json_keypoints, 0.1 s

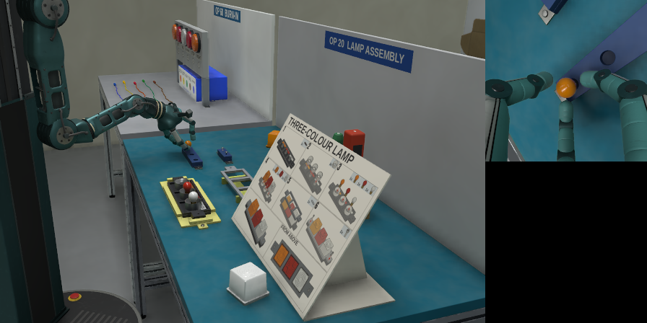R 318 373 45, 35 42 -84, -54 -64 -55, 37, tips 0 -26 152, 24 14 153, -23 13 152. Base. Camera 975 -1211 608, -26 90 -35, 96 28 1
{"arm": {"points": [275.7, 322.6, 145.4, 333.1, 391.3, 60.5, 302.2, 354.7, 29.3], "thumb": [0.0, -26.4, 152.3], "index": [23.8, 13.7, 152.9], "middle": [-23.2, 13.4, 152.2]}, "base": [0.0, 0.0, 0.000]}

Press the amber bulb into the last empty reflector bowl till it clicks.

{"arm": {"points": [275.7, 322.6, 145.3, 330.4, 388.1, 57.7, 304.9, 357.9, 31.9], "thumb": [0.0, -21.4, 152.3], "index": [18.8, 10.7, 151.9], "middle": [-19.2, 11.4, 152.3]}, "base": [0.2, 0.0, 0.000]}
